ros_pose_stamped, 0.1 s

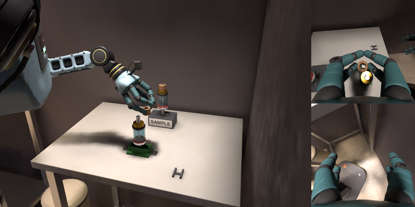R 280 -192 818, 50 38 -78, 46 -88 -14, 112, tips 19 -66 131, 19 66 131, -19 66 131, -19 -66 131. L 397 165 1047, 51 -54 -67, -73 -68 0, 0, tips 18 9 128, 19 -6 126, -19 -20 131, -19 18 131. Base. Camera 139 -546 1401, 34 84 -42, 93 -38 -2
right_pose: {position: {x: 0.2798, y: -0.1924, z: 0.8179}, orientation: {x: -0.921, y: -0.204, z: -0.300, w: 0.142}}
right_gripper: {position: 0.1117}
right_thumb: {thumb_x: 0.0186, thumb_y: -0.0658, thumb_z: 0.1312}
right_index: {index_x: 0.0186, index_y: 0.0657, index_z: 0.1312}
right_middle: {middle_x: -0.0186, middle_y: 0.0657, middle_z: 0.1312}
right_ring: {ring_x: -0.0186, ring_y: -0.0657, ring_z: 0.1312}
left_pose: {position: {x: 0.3970, y: 0.1654, z: 1.0467}, orientation: {x: 0.837, y: -0.366, z: 0.374, w: 0.162}}
left_gripper: {position: 0.0000}
left_thumb: {thumb_x: 0.0181, thumb_y: 0.0088, thumb_z: 0.1279}
left_index: {index_x: 0.0186, index_y: -0.0055, index_z: 0.1262}
left_middle: {middle_x: -0.0186, middle_y: -0.0196, middle_z: 0.1309}
left_ring: {ring_x: -0.0186, ring_y: 0.0176, ring_z: 0.1307}
base: {forward: 0.0000, left: 0.0000, turn_left: 0.000}

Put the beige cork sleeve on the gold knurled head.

right_pose: {position: {x: 0.2799, y: -0.1925, z: 0.8178}, orientation: {x: -0.921, y: -0.204, z: -0.300, w: 0.142}}
left_pose: {position: {x: 0.3701, y: 0.1774, z: 1.0475}, orientation: {x: 0.827, y: -0.387, z: 0.370, w: 0.172}}
left_thumb: {thumb_x: 0.0181, thumb_y: 0.0082, thumb_z: 0.1276}
left_index: {index_x: 0.0186, index_y: -0.0035, index_z: 0.1253}
left_middle: {middle_x: -0.0186, middle_y: -0.0035, middle_z: 0.1251}
left_ring: {ring_x: -0.0186, ring_y: 0.0019, ring_z: 0.1253}
base: {forward: 0.0001, left: -0.0001, turn_left: 0.000}
